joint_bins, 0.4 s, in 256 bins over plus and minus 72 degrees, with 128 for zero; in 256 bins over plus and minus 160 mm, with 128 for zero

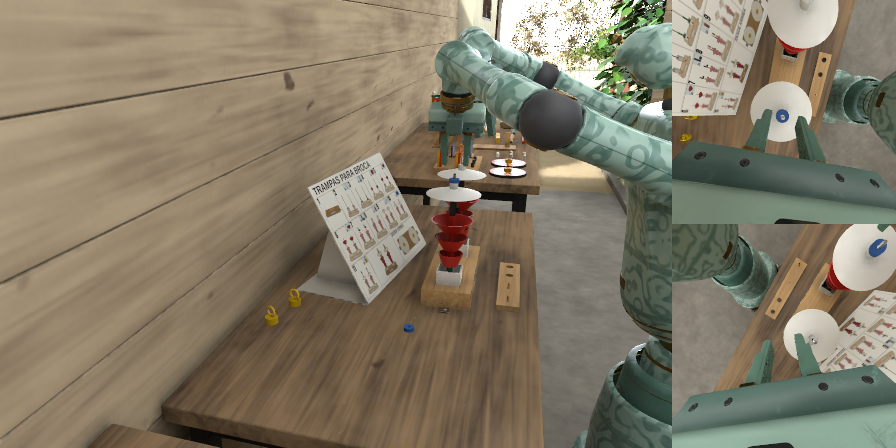R joints 130 29 -87 84 -99 128 -118, 490 -111 1109, -18 19 -96, 71 70 0, 30. L joints 129 29 -91 86 -96 108 -65, 537 88 1082, 1 -26 -97, -100 1 -1, 34. Torso joints 214. Base. Camera 411 1286 1344, 30 -90 -33, -95 -31 -2

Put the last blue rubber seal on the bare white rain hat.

128 128 128 128 128 128 128 70 132 126 128 123 129 133 124 78 128 128 128 128
